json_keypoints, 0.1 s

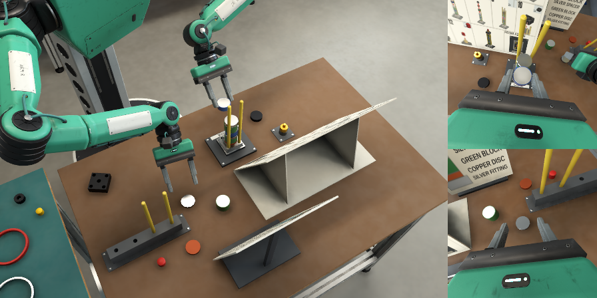R 608 -204 71, 61 -34 -71, -49 -87 0, 64. L 544 48 169, 67 -23 -71, -33 -94 0, 41. Camera 1061 -548 1080, -36 42 -83, 76 65 0
{"right": {"points": [535.0, -162.5, 156.6, 628.9, -166.9, 71.0, 587.9, -240.4, 71.2]}, "left": {"points": [463.8, 76.0, 253.3, 534.2, 19.5, 168.6, 554.3, 76.6, 168.8]}}

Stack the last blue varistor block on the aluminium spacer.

{"right": {"points": [535.8, -162.7, 145.3, 629.7, -167.2, 59.6, 588.7, -240.8, 59.9]}, "left": {"points": [473.0, 69.6, 251.7, 546.3, 21.5, 167.1, 560.4, 61.4, 167.2]}}
